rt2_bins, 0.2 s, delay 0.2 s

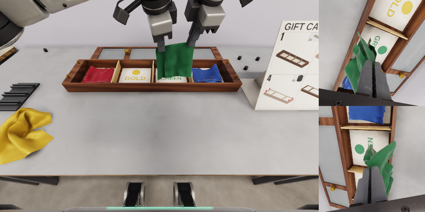R 528 -103 217, 29 11 -95, -93 -21 -31, 2. L 508 -5 210, 33 -10 -94, 93 21 30, 2. Base. Head 0 52. Camera 115 0 408, 61 0 -79, 0 -100 0

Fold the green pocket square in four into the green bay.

0 144 127 126 134 115 116 253 148 127 127 134 115 116 253 128 128 128 128 128
